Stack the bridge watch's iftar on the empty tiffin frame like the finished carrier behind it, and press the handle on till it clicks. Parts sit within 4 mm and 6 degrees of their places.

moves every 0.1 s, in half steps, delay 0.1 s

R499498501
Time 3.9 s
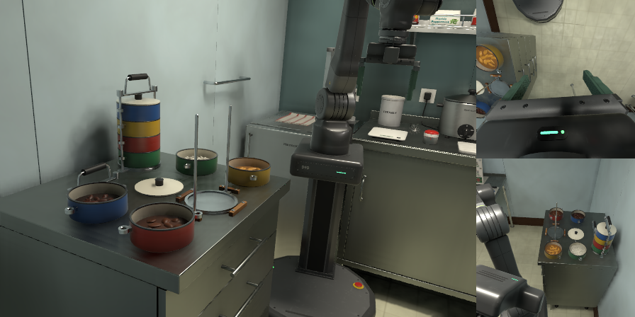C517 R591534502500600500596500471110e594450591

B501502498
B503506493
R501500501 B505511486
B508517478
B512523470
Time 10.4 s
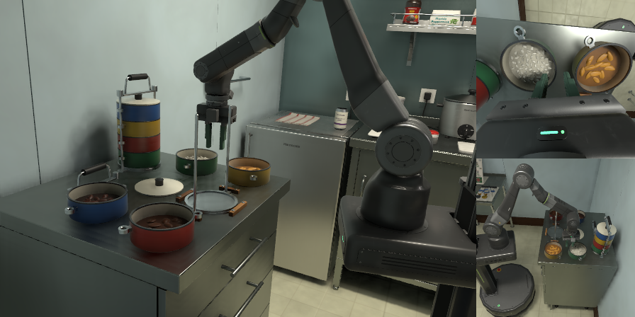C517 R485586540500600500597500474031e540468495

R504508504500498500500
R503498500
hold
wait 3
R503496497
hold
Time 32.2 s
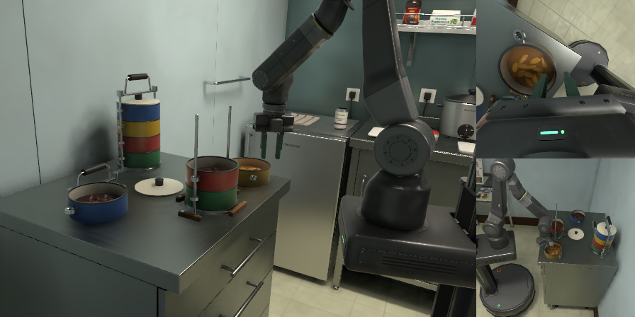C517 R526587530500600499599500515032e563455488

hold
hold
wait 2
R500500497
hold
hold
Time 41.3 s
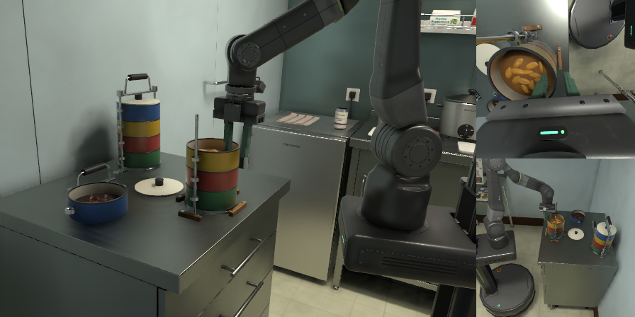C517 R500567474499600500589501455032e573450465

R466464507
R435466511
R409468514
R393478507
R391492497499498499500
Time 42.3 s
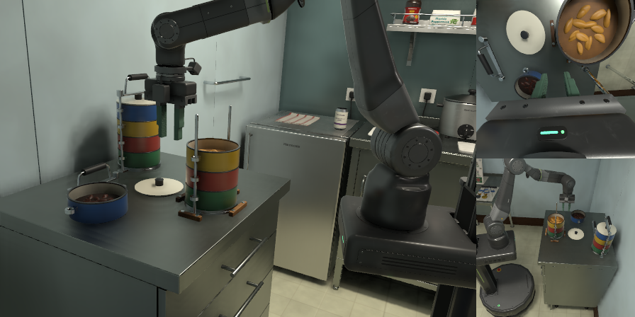C517 R457563469500600500590500457032e537465461

R435568443499500501500
R437572445
R443572450
R456562462
R471546476
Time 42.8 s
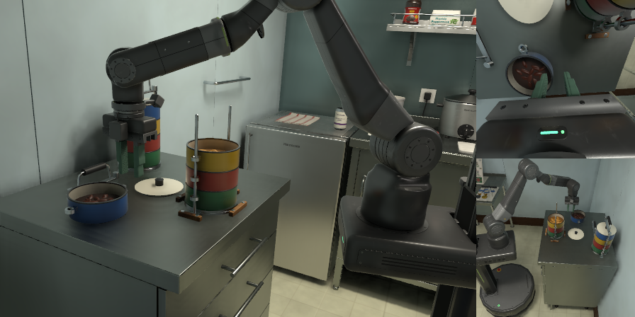C517 R439582455501600500590499457032e520480453

R487524488
hold
hold
hold
hold
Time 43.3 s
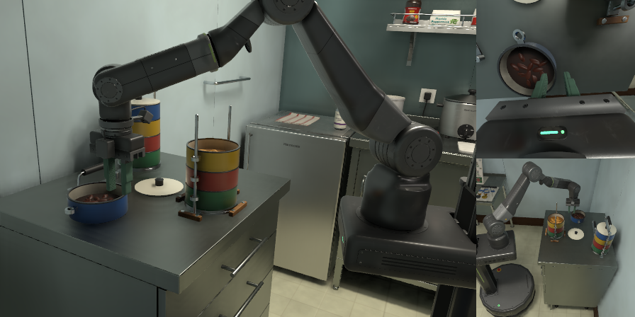C517 R436587453500600500590500457032e517483452

hold
R503498503
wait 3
R503512500
R503528500
R503538500
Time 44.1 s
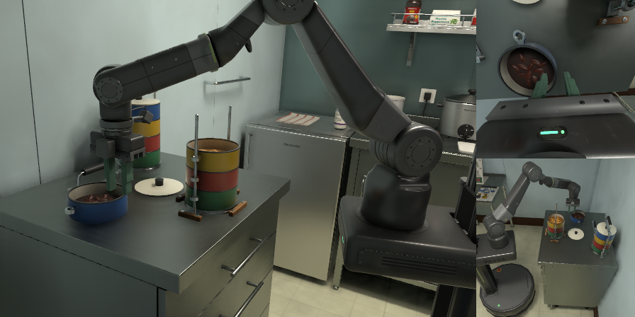C517 R437589453500600500590500457032e516484452

R501536501
R501520501
R501504501
hold
R501498501500500500468
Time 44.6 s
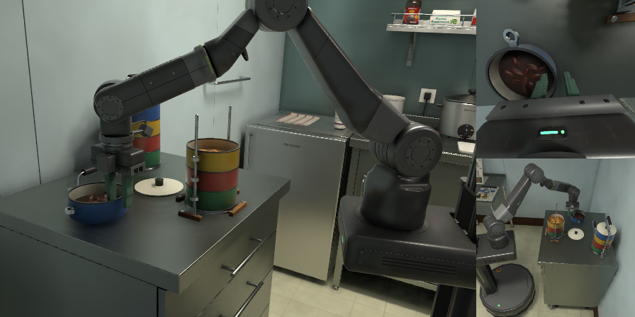C517 R436595453500600500590500457032e515486452

hold
hold
hold
hold
hold
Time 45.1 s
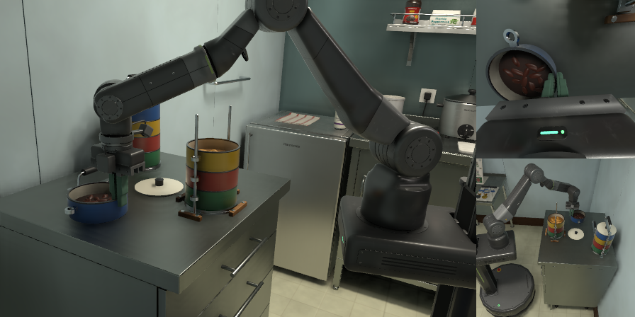C517 R436595453500600500590500457005e515486452

R504490501
R506474503
R514450508
R529428516
R545412522
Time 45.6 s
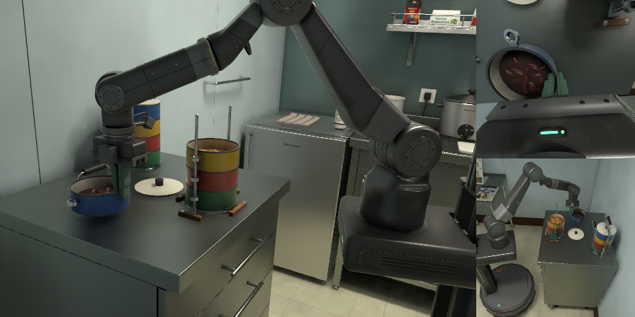C517 R439586454501600500590499457005e519481453

R552402526
R553398528
R552398529
R554398530
R554398530
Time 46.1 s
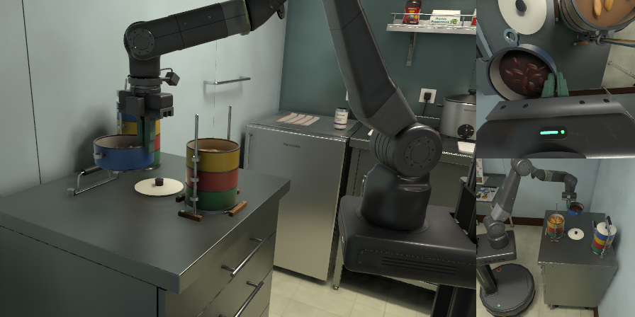C517 R453561461501600500590499457005e538465459

R556400530
R561402529501502501500
R565406527
R572410528
R583424528
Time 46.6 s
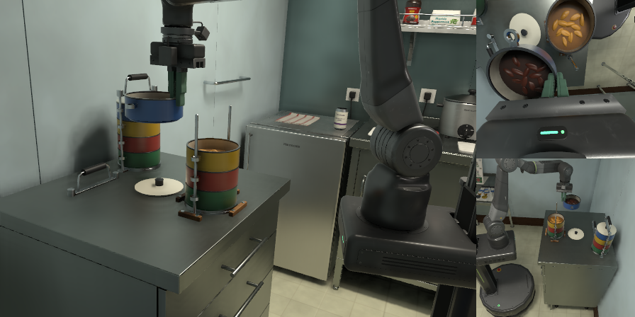C517 R470536469500600500590500456005e559454463

R596442523
R604466520
R608488518
R594508513
R564522507
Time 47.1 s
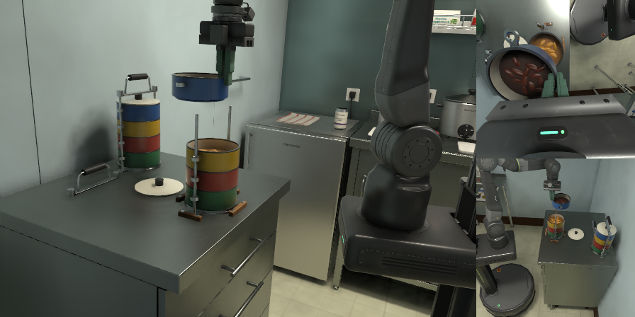C517 R496529474500600500590500456005e585448467

R533524503
R510512501
R503500500
hold
hold
hold
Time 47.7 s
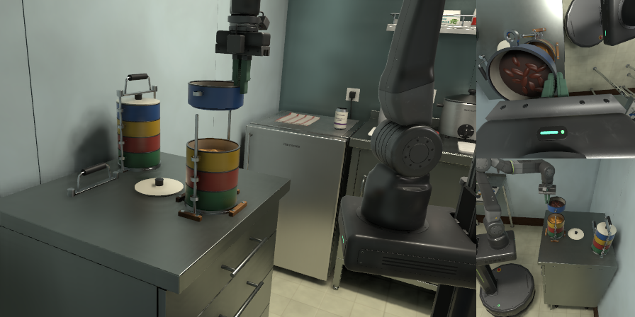C517 R500532474501600500590499456005e588448467

hold
R500498500
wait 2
R500496500
hold
R500500500500502503500
R500518500502502504500
R499536501
R501542501
R501538501
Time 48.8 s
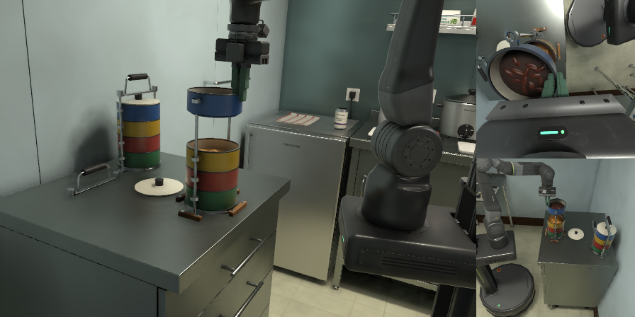C517 R499539474499600500589501455005e586448467

R501530501
R500526500
R500532500
R501540501
R501546501
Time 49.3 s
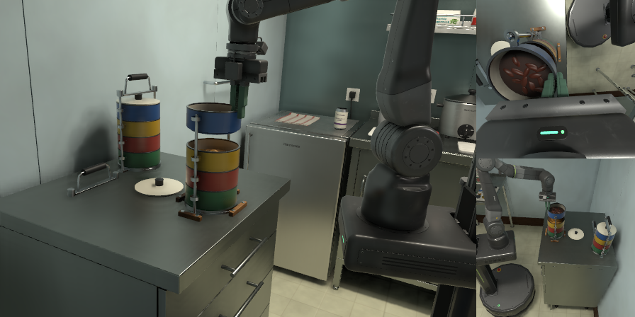C517 R500549474499600500589501455005e582449466

R500544500
R501536499
R503524500
R501510501
hold
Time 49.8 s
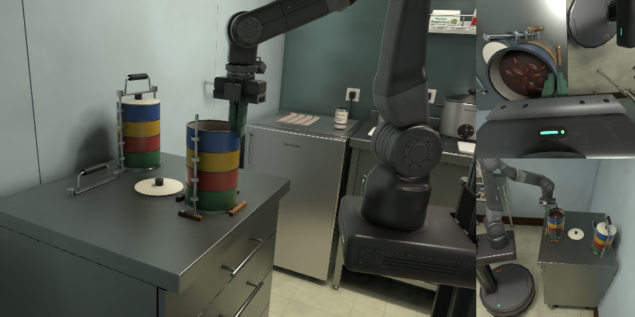C517 R500557474499600500589501455005e578449466

hold
R501498501
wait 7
R501500501500500500521
hold
hold
hold
hold
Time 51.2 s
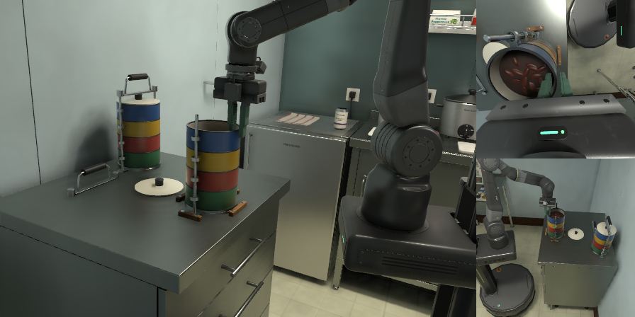C517 R500558474500600500589501455026e578449466

R501498499
R501494499500500500518
R500476500501500501500
R497460503
R489454506
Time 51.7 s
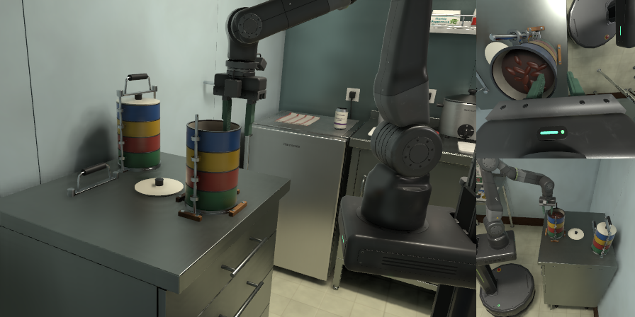C517 R499553474499600501589502455044e580449466

R472458515
R445458531
R422460543
R409470549
R406482552
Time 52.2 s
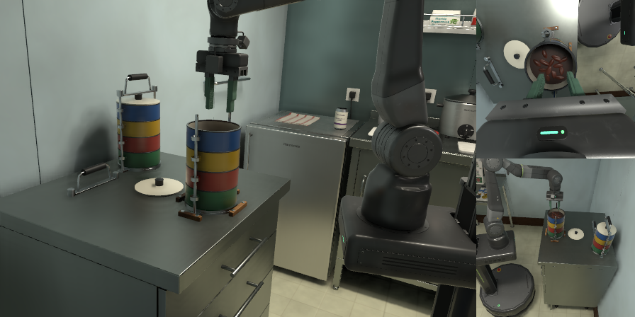C517 R483542483499600501589501455044e569451467

R405502553
R406522552500500500500
R416544547
R427564541
R440582532499500501500
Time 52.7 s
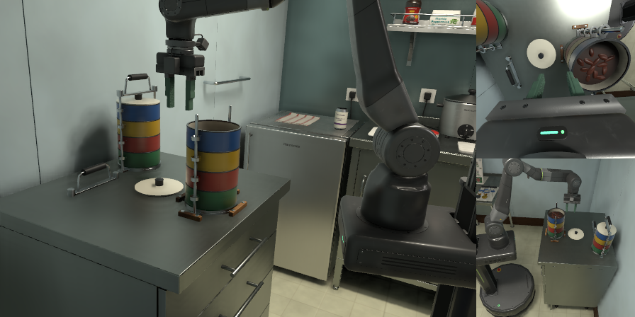C517 R459550496500600501589500455044e544461472

R454594526
R467602518
R475606512
R482608508
R487604505500500500500
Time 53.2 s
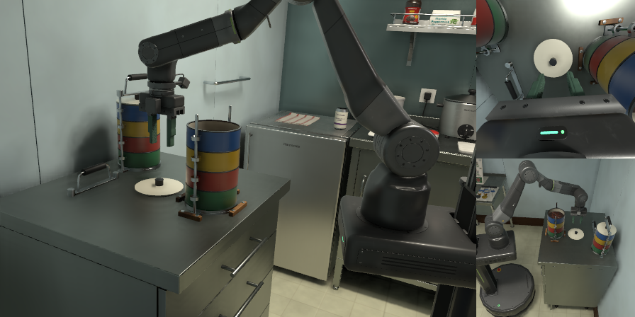C517 R450578501500600500589500455044e527473476

R494586503
R499562501
R503530500
hold
hold
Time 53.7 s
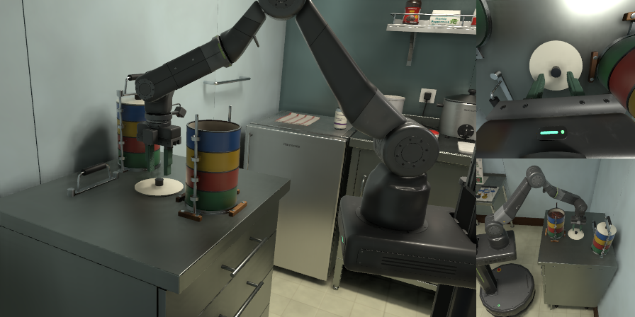C517 R449592501500600500589500455044e520479477

hold
R501514499
R501530499
R501536499
R501530499
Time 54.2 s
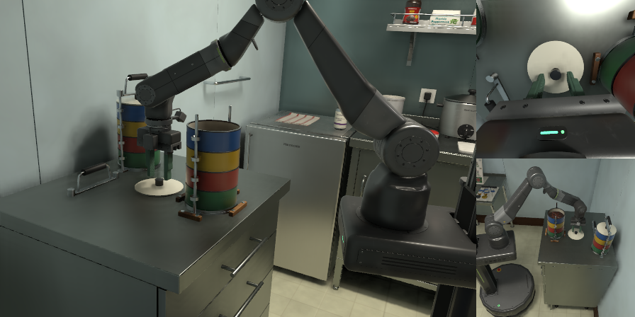C517 R449597501500600500589500455044e518481477

R503518500
hold
hold
R501498499500500500460
R501498499500500500460
R500498500500500500460
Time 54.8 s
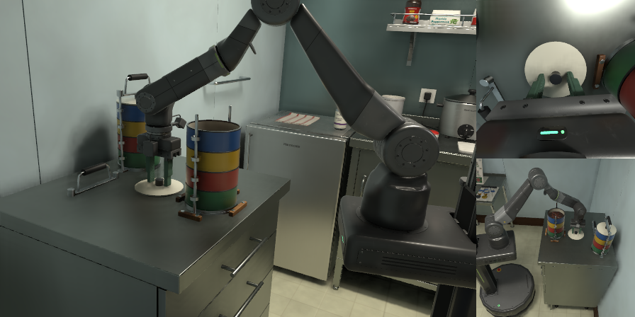C517 R449600501500600500589500455044e517483477

R501498501
R503498500500500500464
hold
R501494499
R501476501
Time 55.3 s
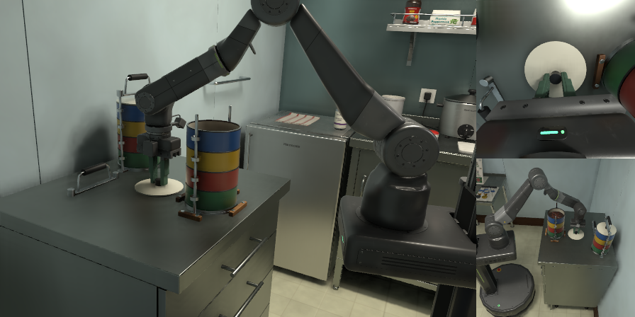C517 R449600501500600500589500455023e517483477

R501450501
R501422501
R500402500
R497394500
R497394500
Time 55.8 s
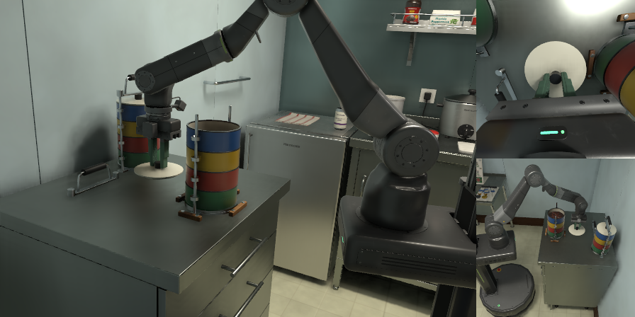C517 R449582501500600500589500455023e525474476

R499396499
R501396496
R508396491
R518398487
R532404480
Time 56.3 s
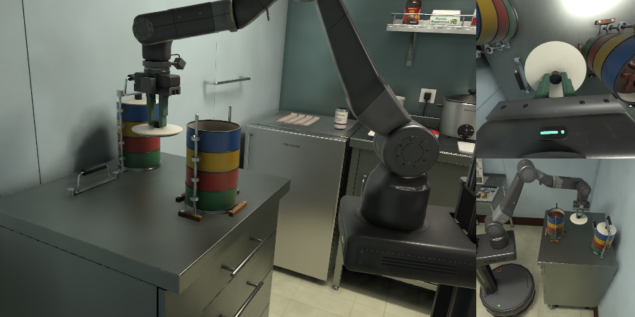C517 R449554500500600500589500455023e535467474

R544410473
R558420466
R571434462
R582456458
R589474457
